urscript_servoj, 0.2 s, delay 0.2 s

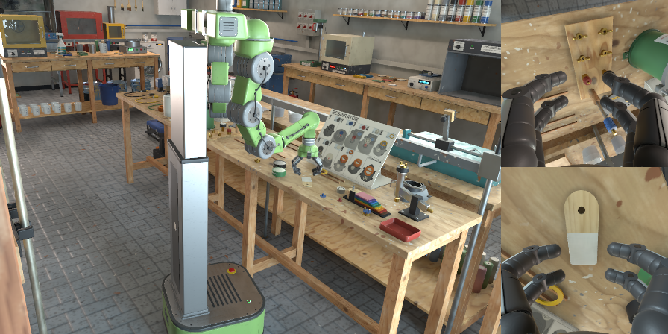R joints -22 -12 32 86 134 128 0, 428 -58 853, 5 2 -100, -91 41 -4, 51, tips 18 -34 133, 18 34 132, -18 34 132, -18 -33 132. L joints 72 -14 53 90 57 -144 -101, 214 610 1020, 10 29 -95, -8 95 29, 44, tips 18 30 146, 18 -30 146, -18 -30 147, -18 30 146. Torso joints 780. Base. Camera -494 -1611 1574, 35 86 -37, 93 -36 5
servoj([-0.3806, -0.2037, 0.5544, 1.4927, 2.3381, 2.2425, -0.0010]) # right
rq_move(151) # right
set_thumb([0.018, -0.034, 0.133]) # right
set_index([0.018, 0.034, 0.132]) # right
set_middle([-0.018, 0.034, 0.132]) # right
set_ring([-0.018, -0.033, 0.132]) # right
servoj([1.2595, -0.2362, 0.9187, 1.5698, 1.0005, -2.5165, -1.7626]) # left
rq_move(166) # left
set_thumb([0.018, 0.030, 0.146]) # left
set_index([0.018, -0.030, 0.146]) # left
set_middle([-0.018, -0.030, 0.147]) # left
set_ring([-0.018, 0.030, 0.146]) # left
set_torso([0.780])
set_base([0.000, 0.000, 0.0000])

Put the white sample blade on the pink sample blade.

servoj([-0.3850, -0.1165, 0.4701, 1.3860, 2.3958, 2.1567, 0.0534]) # right
set_middle([-0.018, 0.033, 0.132]) # right
servoj([1.2613, -0.2386, 0.9204, 1.5713, 1.0028, -2.5178, -1.7627]) # left
set_middle([-0.018, -0.031, 0.147]) # left
